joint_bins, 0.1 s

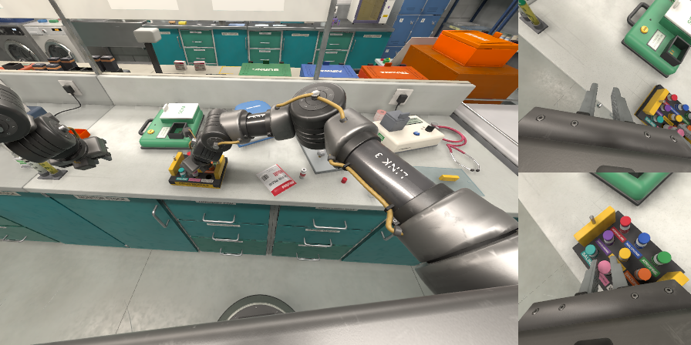R joints 93 -12 -111 69 -37 -11 -59, 610 197 79, 40 49 -78, 77 -64 0, 21. L joints 113 59 -114 114 -71 -26 -18, 578 446 176, 56 20 -80, 34 -94 0, 26. Torso joints 765. Base. Camera 128 -7 578, 65 -6 -76, -10 -100 0

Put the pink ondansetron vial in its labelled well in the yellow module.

127 128 127 128 129 127 127 34 128 128 128 128 128 128 128 59 128 128 128 128
